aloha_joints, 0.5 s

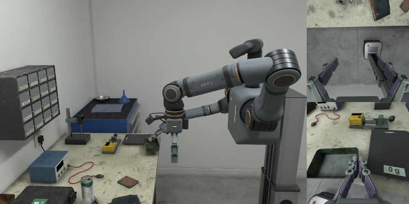R joints -13 61 91 87 -29 156, 553 -448 64, 76 22 -61, 19 -97 -12, 2. L joints 0 137 117 134 -71 19, 402 336 339, 0 0 -100, 0 -100 0, 106. Torso joints 793. Camera 407 1204 767, 7 -96 -26, -100 -7 -2
[0.007, 2.396, 2.042, 2.341, -1.237, 0.332, 1.00, -0.230, 1.071, 1.590, 1.519, -0.498, 2.723, 0.02, 0.793]

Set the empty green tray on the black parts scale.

[0.007, 2.396, 2.042, 2.341, -1.237, 0.331, 1.00, 0.138, 0.985, 1.231, 1.519, -0.730, 2.578, 0.00, 0.793]
